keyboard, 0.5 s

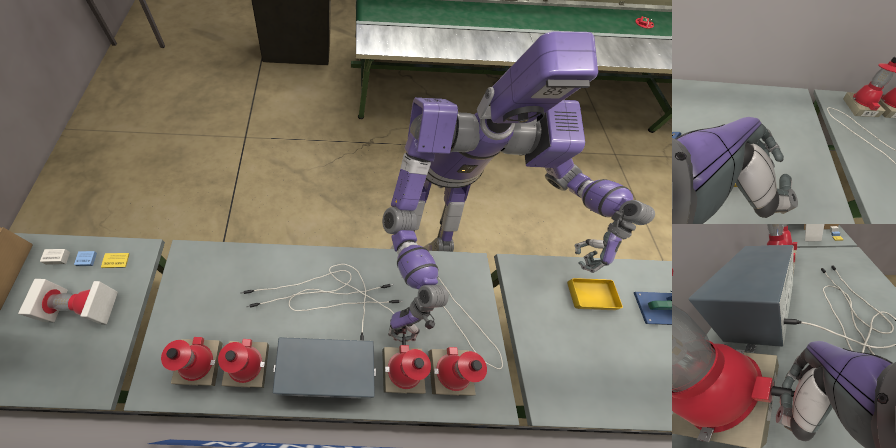R 266 1200 205, 22 82 -53, -91 37 18, 0, tips 15 37 106, 18 57 109, 6 44 63, -10 43 56. L 865 1080 462, -60 79 10, -18 -25 95, 11, tips 17 -28 106, 17 -65 108, 6 -43 75, -10 -40 66. Base. Camera 1254, 3 88 48, 100 -3 0

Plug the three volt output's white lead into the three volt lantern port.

R> s7 i1 e1 index 0 0 -1
